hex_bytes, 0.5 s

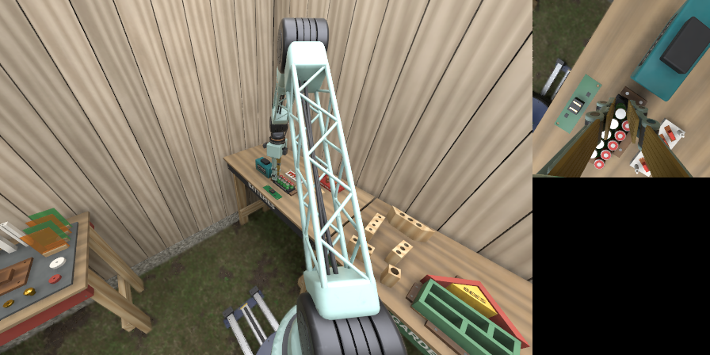R 63 683 923, 0 100 0, 44 0 90, 26. Base. Camera 740, 0 60 80, 100 0 0

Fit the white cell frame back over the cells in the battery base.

800801775800800800CBE800800800
